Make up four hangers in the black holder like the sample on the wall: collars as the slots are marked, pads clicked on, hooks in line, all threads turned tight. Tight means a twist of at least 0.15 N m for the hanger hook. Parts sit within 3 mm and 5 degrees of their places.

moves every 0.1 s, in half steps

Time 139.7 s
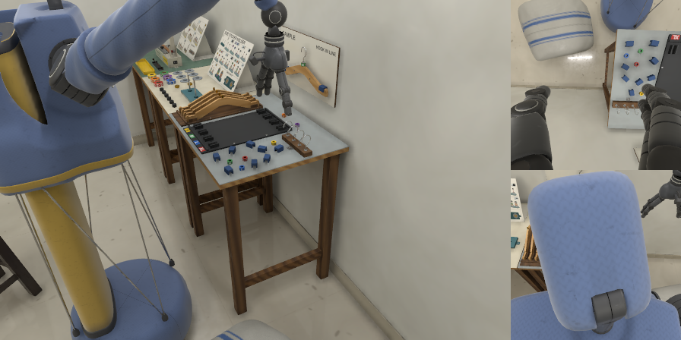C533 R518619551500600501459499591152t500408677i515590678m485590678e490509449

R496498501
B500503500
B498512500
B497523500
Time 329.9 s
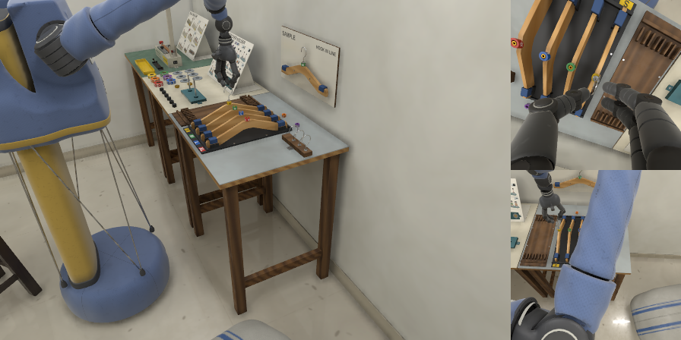C533 R469654691500600500422500563020t500478677i515520678m485521678e467518594

R491496505501400502500e484474514
R491496503501400502500e482474516
R492496501500400500500e482472516
R489498499500400500500e482474516
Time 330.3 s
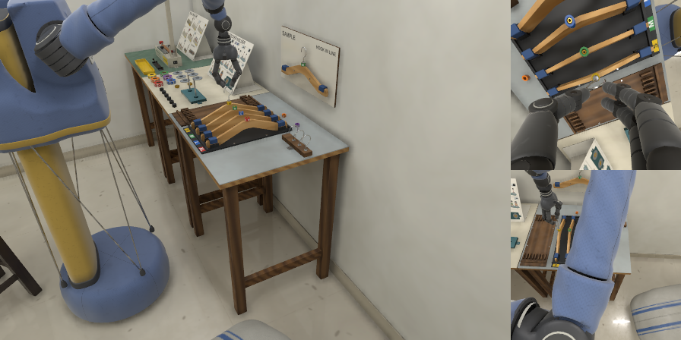C533 R467654692500600500400500493020t500478677i515520678m485521678e463511597

R491498499500400500500e482474515
R491504499500410500500e499500504
R491512499500424500500e517528494
R493524498500448500500e530552490
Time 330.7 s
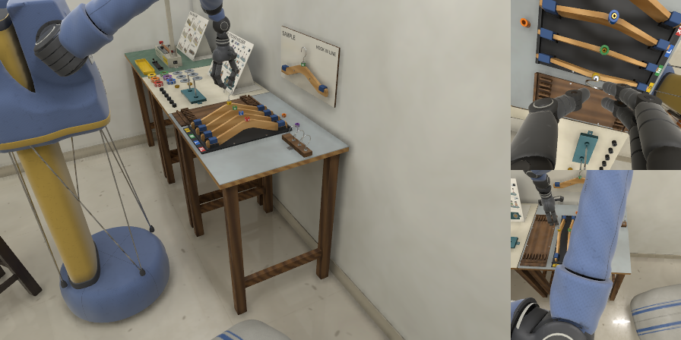C533 R466655692500600500426500433020t500478677i515520678m485521678e462510598

R496534499500476500500e530556496
R499528503500522500500e525546498
R501514504500568500500e522540497
R502504506499594498500e522540490
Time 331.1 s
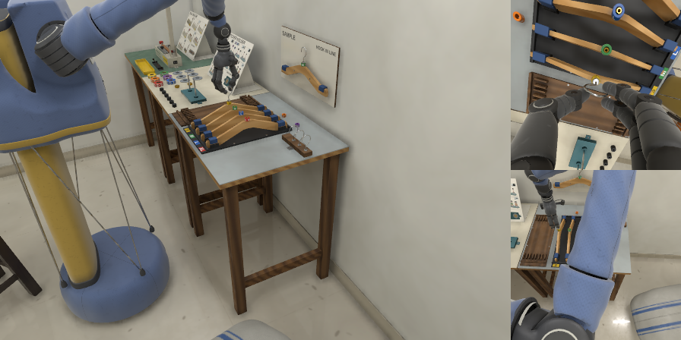C533 R466661692499600500418500443020t500478677i515520678m485521678e467519597

R503500503499602498500
R504500501499604498500t500500499e519540487
R506498500499604498500i500501500
R503498501500604500500e517536488
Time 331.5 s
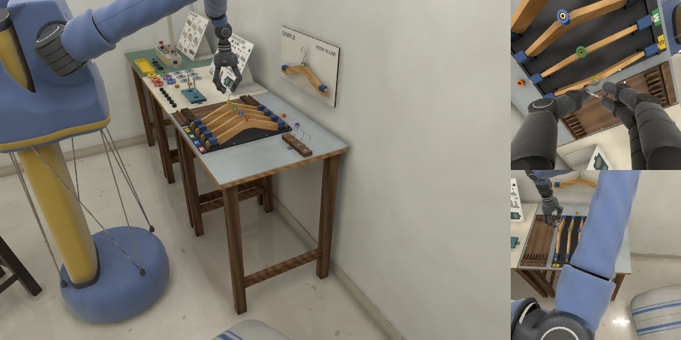C533 R468661692500600500401500516020t500478676i515520678m485521678e471527594

R502498499500602500500
R504498499499600498500
R501498497499594498500e509524491
R501498496499590498500e504510494
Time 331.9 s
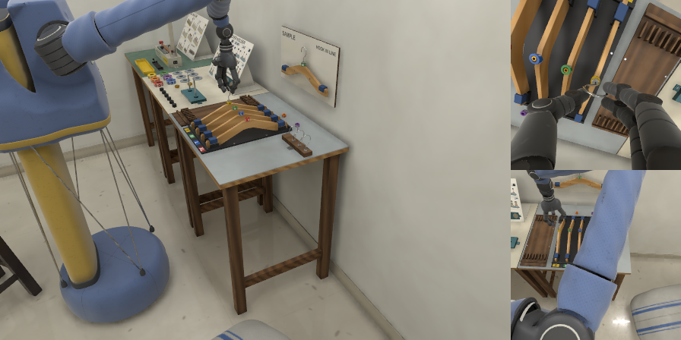C533 R469661691500600500437500578020t500478676i515521678m485521678e474533591

R499498496499590498500e506512492
R499498496500592500500
R498498494500596500500e512530485
R497498492499598498500t500500501
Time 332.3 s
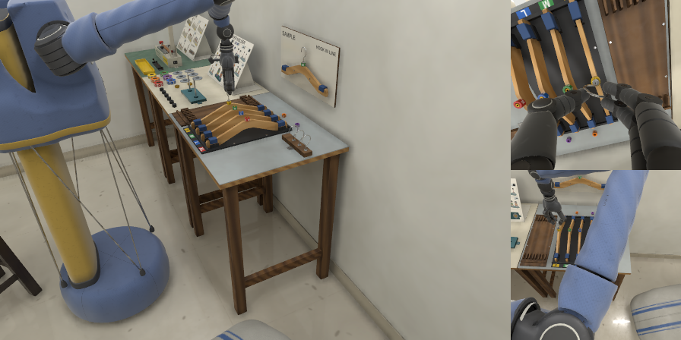C533 R470661690499600500501500600020t500478676i515521678m485521678e475537589

R494498494499600498500e511530488
R492498496502600499500i500499500e510530486
R494496496500598500500
R493496498500576500500e504512494
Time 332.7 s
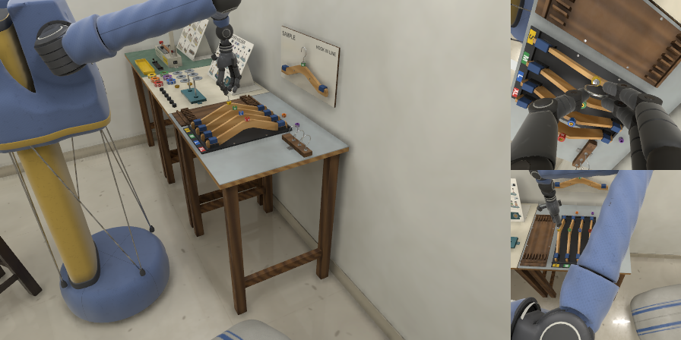C533 R469661689500600500568500573020t500478677i515521678m485521678e477543586

R496490501499514498500e488462508
R499476503499460498500e482446510
R499460504500442500500e484454503
R501458504501440502500e487464498
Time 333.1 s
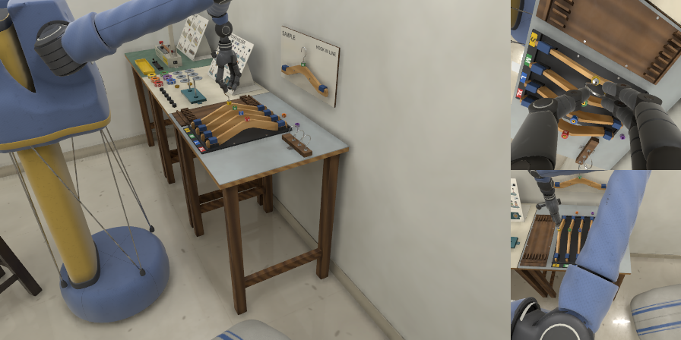C533 R469657689500600500560500580020t500478677i515520678m485521678e475534587

R501472504500426500500e489468504
R499490504498412501500e489476512
R499498509498410501500e491480516
R497498509500410500500e497496509
